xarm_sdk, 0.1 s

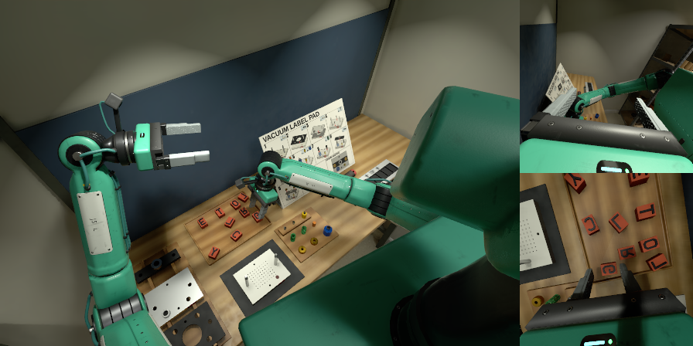R 578 -41 918, -4 27 -96, 99 14 0, 50. L 518 105 1343, -13 -98 -16, -98 11 14, 110. Camera 78 161 1696, 62 -27 -73, -43 -90 -2
right.set_servo_cartesian([578.1, -41.5, 917.6, -179.9, -15.8, 97.8])
right.set_gripper_position(383)
left.set_servo_cartesian([517.9, 105.3, 1343.0, 138.3, -77.8, -55.4])
left.set_gripper_position(850)

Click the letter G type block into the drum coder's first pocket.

right.set_servo_cartesian([580.4, -44.1, 894.7, -179.8, -15.7, 97.8])
left.set_servo_cartesian([518.2, 105.4, 1342.9, 138.5, -77.8, -55.6])
